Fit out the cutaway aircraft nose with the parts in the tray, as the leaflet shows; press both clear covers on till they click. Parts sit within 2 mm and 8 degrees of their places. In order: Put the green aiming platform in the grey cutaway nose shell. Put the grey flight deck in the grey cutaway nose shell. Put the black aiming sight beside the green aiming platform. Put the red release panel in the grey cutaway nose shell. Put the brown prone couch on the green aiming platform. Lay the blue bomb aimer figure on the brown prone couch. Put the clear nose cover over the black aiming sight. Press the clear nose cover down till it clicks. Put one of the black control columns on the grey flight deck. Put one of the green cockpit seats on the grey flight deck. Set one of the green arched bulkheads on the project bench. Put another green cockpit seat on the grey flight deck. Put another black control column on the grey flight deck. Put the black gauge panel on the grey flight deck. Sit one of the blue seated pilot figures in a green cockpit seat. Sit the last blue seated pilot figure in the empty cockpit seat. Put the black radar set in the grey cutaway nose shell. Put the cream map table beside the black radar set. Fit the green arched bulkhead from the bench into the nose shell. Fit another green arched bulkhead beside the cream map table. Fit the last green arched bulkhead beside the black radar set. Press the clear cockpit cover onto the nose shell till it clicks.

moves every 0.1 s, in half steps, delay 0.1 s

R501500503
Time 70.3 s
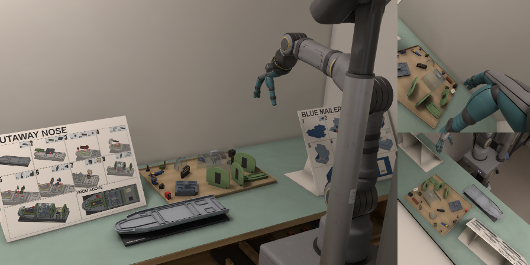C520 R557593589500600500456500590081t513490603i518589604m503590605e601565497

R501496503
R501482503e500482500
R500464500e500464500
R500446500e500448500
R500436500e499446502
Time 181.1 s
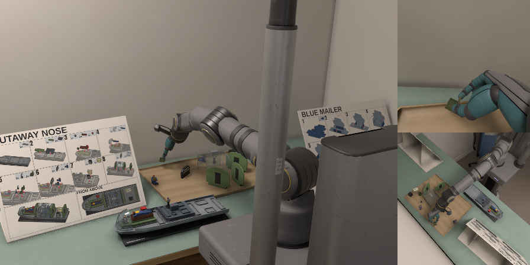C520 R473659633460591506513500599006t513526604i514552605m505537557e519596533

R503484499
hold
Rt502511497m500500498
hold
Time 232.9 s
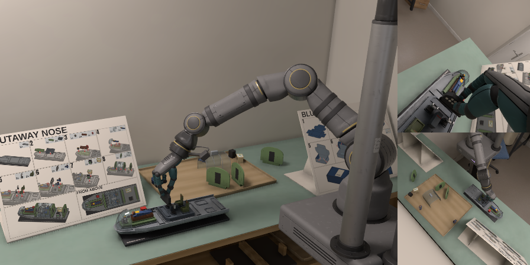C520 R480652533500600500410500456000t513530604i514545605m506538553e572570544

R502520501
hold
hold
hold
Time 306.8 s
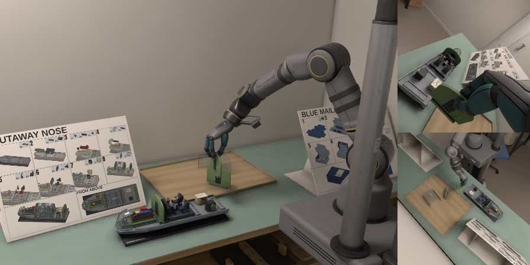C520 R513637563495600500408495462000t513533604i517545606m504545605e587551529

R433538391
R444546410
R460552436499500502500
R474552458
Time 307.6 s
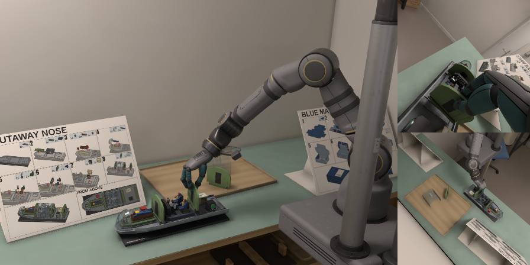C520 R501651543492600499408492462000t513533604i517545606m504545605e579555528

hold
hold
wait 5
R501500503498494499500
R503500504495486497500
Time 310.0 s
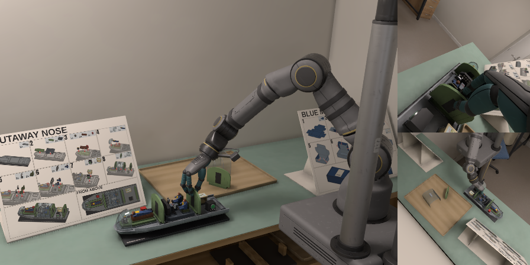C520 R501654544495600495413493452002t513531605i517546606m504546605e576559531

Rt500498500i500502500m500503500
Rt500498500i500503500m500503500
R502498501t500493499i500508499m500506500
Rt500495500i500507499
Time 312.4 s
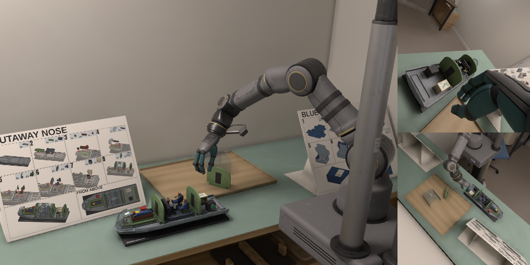C520 R513648575499600497431497428017t513525605i518554605m504554605e575569546

R545522607504470500500
R537520587503474499500
R528516565503482499500
R518514545503488499500
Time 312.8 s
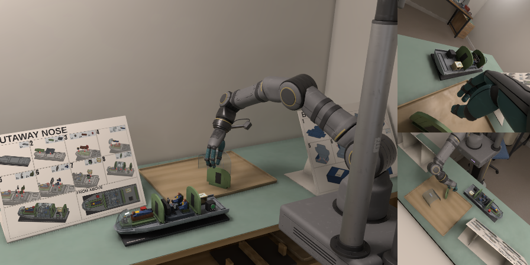C520 R520651593500600499445499417017t513525605i518554605m504554605e575583556

R510510525502494501500
R505504512502496501500
R503500504
hold
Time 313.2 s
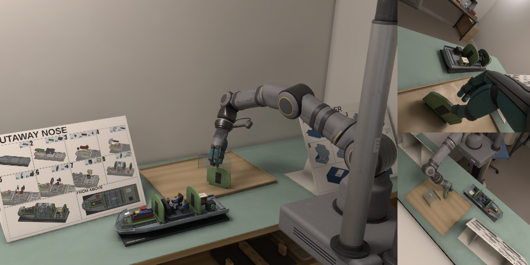C520 R522653597500600500449500414017t513525605i518554605m504554605e575586559

hold
R502504501
R503512504
R504528502
R504538502
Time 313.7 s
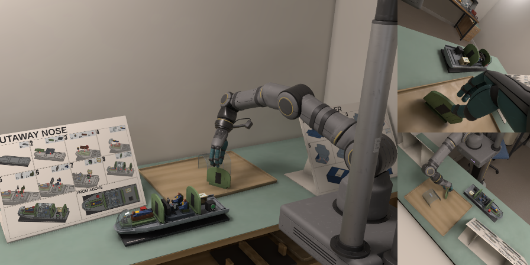C520 R522655598500600500449500414017t513525605i518554605m504554605e575587559

R502536501
R502528501t500504500i500498500m500498500
R502516501t500506500i500495500m500495500
R502508501t500506500
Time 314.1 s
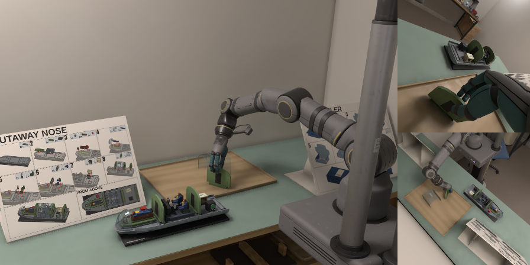C520 R522660598500600500449500414014t513526605i518553605m504553605e575590560

Rt500506500i500495500m500495500
Rt500505500i500495500m500495500
Rt500506500i500495500m500495500
Rt500501500i500494500m500499500
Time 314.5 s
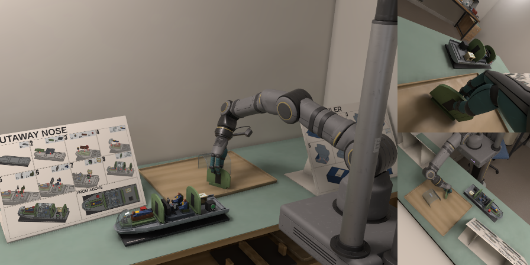C520 R522661598500600500449500414003t513532605i518547606m504547606e575590560

Rt500508497i499496498m500499499
Rt501514494i499493496m500497497
R500496500t502520492i499491495m500495497
R500488500t502518492i499490495m500494497
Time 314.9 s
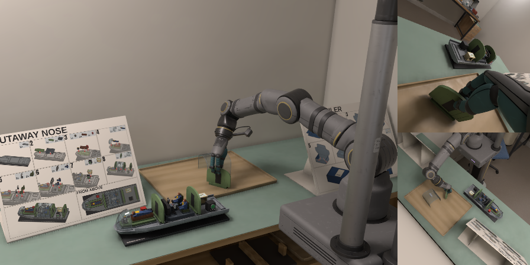C520 R522661598500600500449500414000t513534604i518547605m504547605e575590560

R500476500t502517493i499489495
R502468501t502516493
R502470501
R502476501
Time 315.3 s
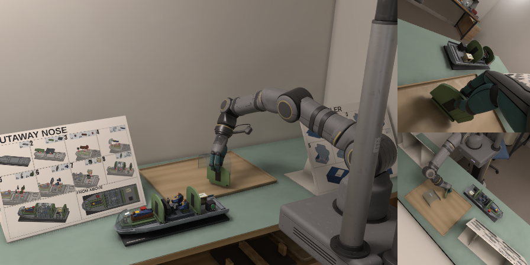C520 R522657598500600500449500414000t513534604i517547605m503547605e575588559

hold
R502492501
hold
hold
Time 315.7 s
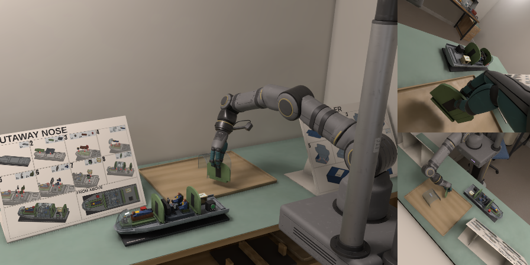C520 R522655598500600500449500414000t513534604i517547605m503547605e575587559

hold
R500492496500502500500
R500484487500504500500e495474484
R500474469499510502500e497446470
R499472448499518502500
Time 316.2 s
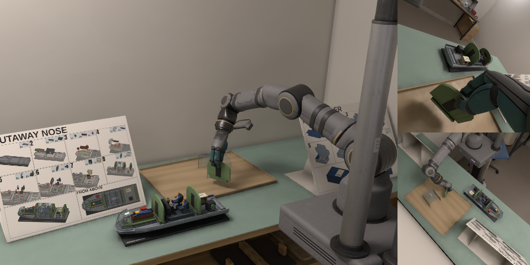C520 R522653596500600500447500415000t513534604i517547605m503547605e575584557

R498470419499528502500
R497472394497536501500
R496476373496542503500
R496484362496544505500
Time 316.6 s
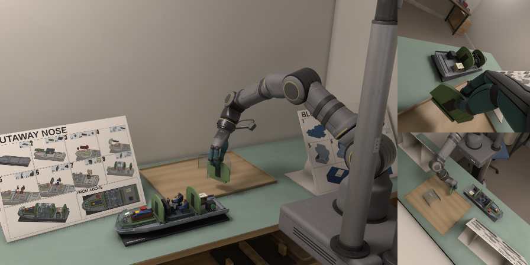C520 R521649583499600500434499425000t513534604i517547605m503547605e578565545

R498492368496544503500
R499498379496540503500
R500506404497532501500
R500512427499524502500t501516494
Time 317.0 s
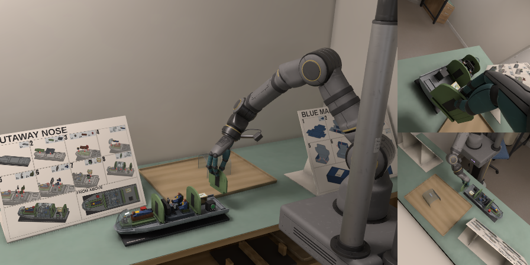C520 R520648560496600499417496444000t513534604i517547605m503547605e586553532

R499518457499514502500
R500520478
R500516496
hold
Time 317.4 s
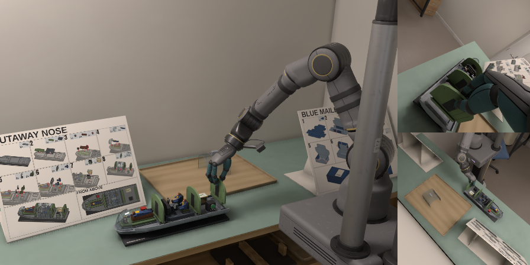C520 R520651552495600499413495452000t513534604i517547605m503547605e587552531

hold
hold
R502502501500502500500
R502506501499504497500
R502508501
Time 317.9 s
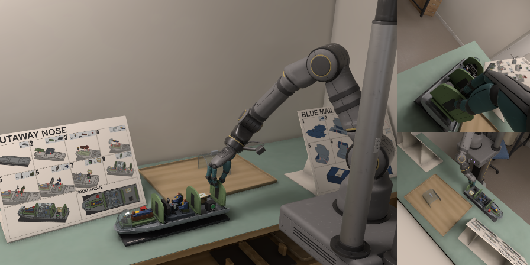C520 R520652553495600499412495452000t513534605i517547605m503547605e586552531

R502506501
R501506503
R501506503e492504498
R499506502
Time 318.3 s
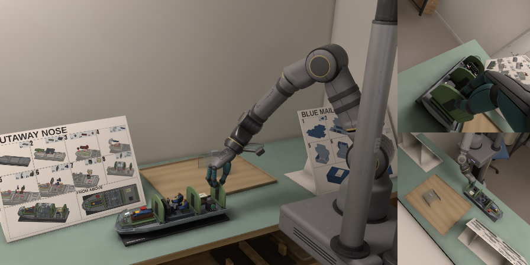C520 R520653553496600499412496453000t513534604i517547605m503547605e585553531

R499506502
hold
hold
hold
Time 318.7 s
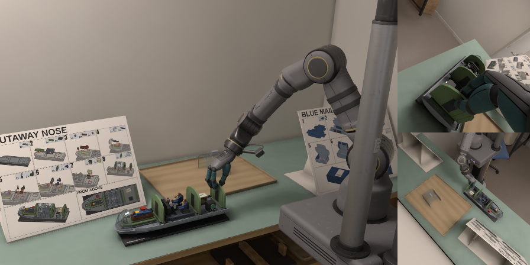C520 R520654553496600499412496453000t513534604i517547605m503547605e584553531

Rt500508497i500494498m500497499
Rt499500500i500499500m500499500
Rt500499500i500501500m500501500
Rt500499500i500502500m500502500
Rt500498500i500502500m500503500
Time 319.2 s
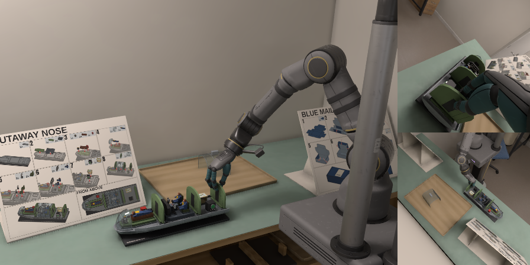C520 R520654553496600499412496453004t512532605i517549605m503548605e584553531

Rt500498500i500503500m500503500
Rt500492500i500506500m500506500
Rt500493500i500505500m500504500
hold
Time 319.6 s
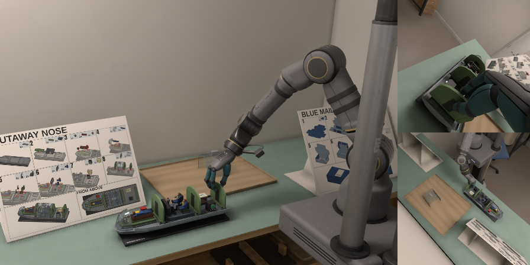C520 R520654553496600499412496453014t512526605i517553605m503553605e584553531

Ri501501500
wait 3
R502498501
hold
hold
R502494501
R502486501
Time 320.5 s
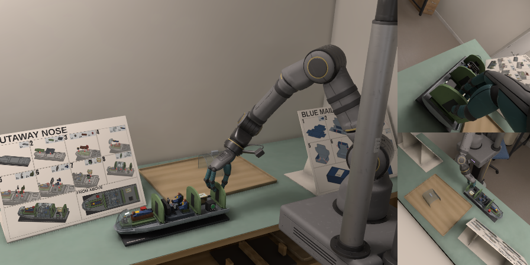C520 R520654553496600499412496453017t512524605i518554605m503554605e585553531

R501472503
R501460503
R500456513500506500500t501498500i500502500m500503500
R502462528500518500500
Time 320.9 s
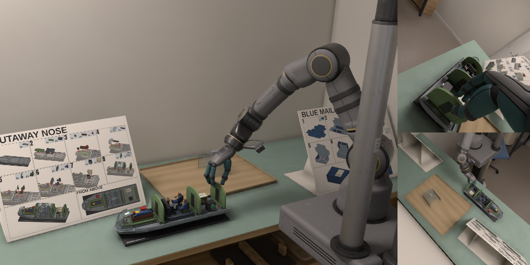C520 R520648553496600499412496454018t512524605i518555605m503554605e587551529

R500472549500530500500m500502500
R500482567500544500500
R501486585500554500500
R501490598501564498500
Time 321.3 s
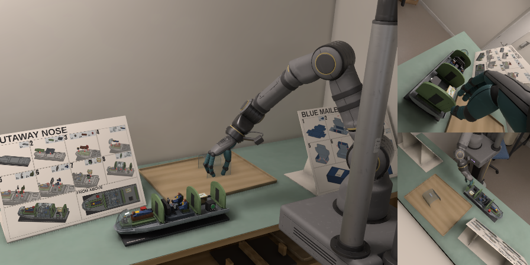C520 R520644565496600500402496479021t513522605i518556605m503556605e589550529

R501492607501570498500
R500496614501574498500
R500498614501574498500
R502500614501574498500
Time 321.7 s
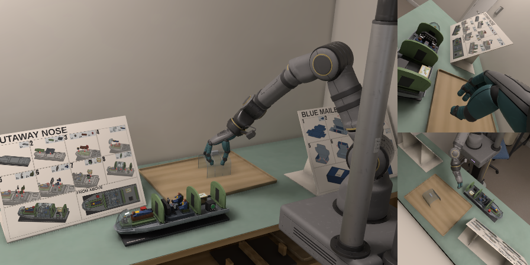C520 R520644582498600501401498517021t513522605i518556605m503556605e587552531

R500502614501574498500e457526506
R500502614500574500500e445534502
R498504613500574500500
R500506614500572500500
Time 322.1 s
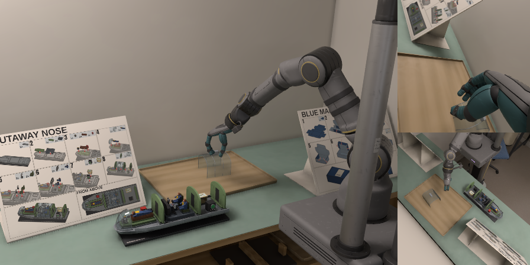C520 R520644601499600500418499557021t513522605i518556605m503556605e579557532

R501510612501570498500
R500512605499566497500
R500512591501560498500
R499512575500550500500
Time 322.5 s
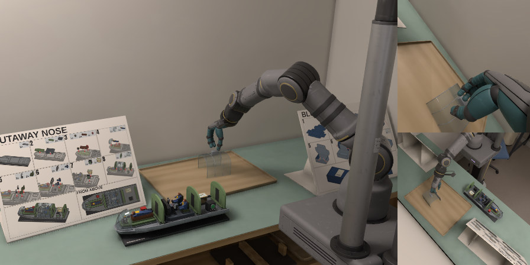C520 R520646620500600500447500585021t513522605i518556605m503556605e566570533

R500514555500538500500
R499514538500524500500
R501512521501514498500
hold
